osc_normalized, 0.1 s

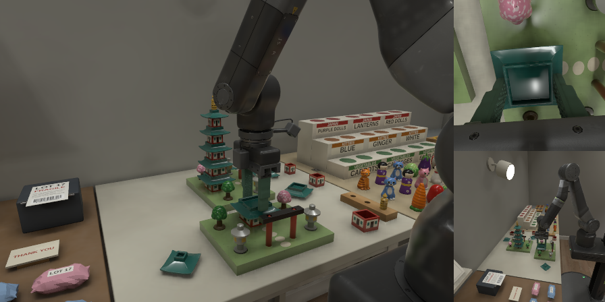R 418 84 68, 0 0 -100, -100 0 0, 52. Base. Camera -72 392 333, 86 -43 -26, -45 -89 -2

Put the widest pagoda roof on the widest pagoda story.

[-0.001, -0.005, -0.001, 0.000, 0.000, 0.000, -0.18, 0.000, 0.000, 0.000]
